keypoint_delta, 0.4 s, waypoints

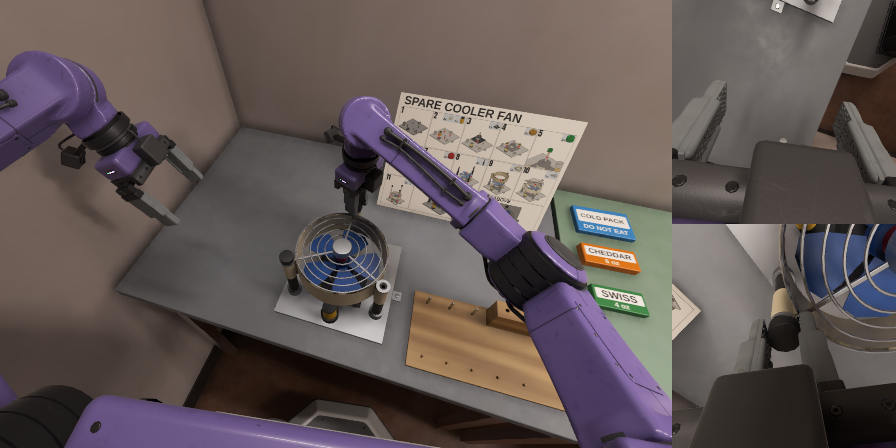R 45 513 429, 0 100 0, -66 0 -75, 27. L -274 406 357, 37 93 -4, -12 0 -99, 94. Base. Head 8 54. Camera 680, 0 81 59, 100 0 0

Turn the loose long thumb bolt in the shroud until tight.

R500500500506500459494500542 L499500500500501496502501505 B500500500
